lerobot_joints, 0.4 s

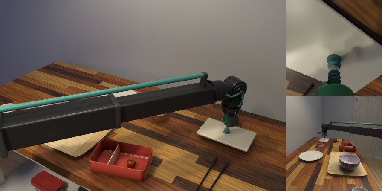R joints 82 89 286 305 0 -89 -82, 200 -1060 30, 0 0 -100, 0 -100 0, 0. Torso joints 642. Camera -568 -551 676, 85 -20 -49, -24 -97 -1
{"j1.pos": 82.0, "j2.pos": 89.0, "j3.pos": 286.0, "j4.pos": 304.8, "j5.pos": 0.0, "j6.pos": -88.9, "j7.pos": -81.9, "grip.pos": 0, "t1.pos": 642.4}

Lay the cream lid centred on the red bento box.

{"j1.pos": 81.9, "j2.pos": 92.4, "j3.pos": 273.1, "j4.pos": 291.6, "j5.pos": 0.0, "j6.pos": -92.4, "j7.pos": -81.9, "grip.pos": 0, "t1.pos": 642.4}
